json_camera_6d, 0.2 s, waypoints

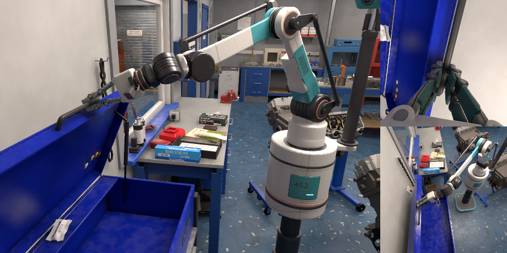R -298 -74 886, -91 39 13, -41 -88 -24, 13. Camera 1775, 1 -94 -34
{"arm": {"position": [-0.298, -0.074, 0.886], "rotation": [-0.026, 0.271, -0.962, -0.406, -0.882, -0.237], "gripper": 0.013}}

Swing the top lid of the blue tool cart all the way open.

{"arm": {"position": [-0.356, -0.098, 0.891], "rotation": [-0.004, 0.271, -0.963, -0.343, -0.904, -0.253], "gripper": 0.000}}
